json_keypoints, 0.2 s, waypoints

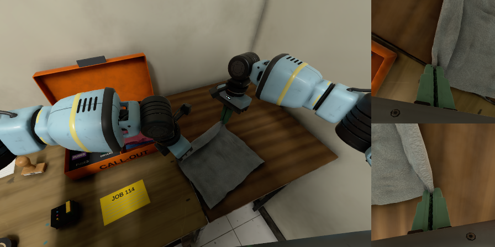R 597 -193 849, -10 13 -99, 84 54 -1, 2. L 473 -19 851, 16 -24 -96, -82 -57 0, 2. Base. Head -6 49. Camera 192 -7 1307, 66 -7 -75, -10 -100 0
{"right": {"points": [609.2, -208.9, 967.8, 587.9, -199.4, 849.5, 606.8, -187.3, 849.2]}, "left": {"points": [454.1, 9.3, 966.2, 464.2, -25.4, 851.2, 482.4, -12.5, 851.2]}, "base": [0.0, 0.0, 0.000], "head": [-0.099, 0.850]}

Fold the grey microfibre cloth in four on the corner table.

{"right": {"points": [620.8, -203.6, 967.7, 600.4, -192.9, 849.3, 619.8, -180.3, 849.4]}, "left": {"points": [466.5, 17.2, 968.4, 476.8, -16.8, 853.2, 495.6, -3.5, 853.2]}, "base": [0.0, -0.1, 0.000], "head": [-0.107, 0.848]}
